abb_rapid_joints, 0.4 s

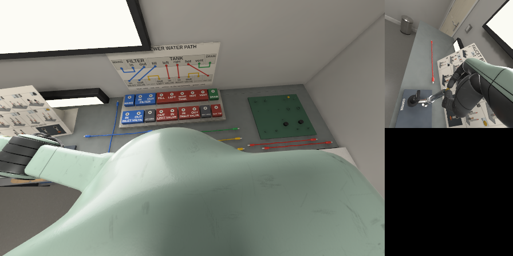R joints -59 72 29 -9 -66 14, 533 734 1108, 0 -1 -100, 70 72 -1, 0, tips 22 41 129, 25 67 131, 8 53 81, -14 50 71. Torso joints 684. Base. Camera 86 -19 1641, 38 -14 -91, -34 -94 0
MoveAbsJ [-59.1,72.0,29.1,-9.1,-65.6,14.4], vmax, fine, tool0;
g_MoveTo 0.0;
Set_thumb [22.4,41.1,129.0];
Set_index [24.9,66.7,130.9];
Set_middle [8.3,52.9,80.7];
Set_ring [-13.5,49.6,71.2];
Set_torso [684.3];
Set_base [0.0,0.0,0.0];

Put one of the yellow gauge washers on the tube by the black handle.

MoveAbsJ [-59.1,72.1,28.3,-9.2,-64.5,14.7], vmax, fine, tool0;
g_MoveTo 0.6;
Set_thumb [23.0,44.9,127.6];
Set_index [25.6,62.8,129.0];
Set_middle [8.3,52.4,81.1];
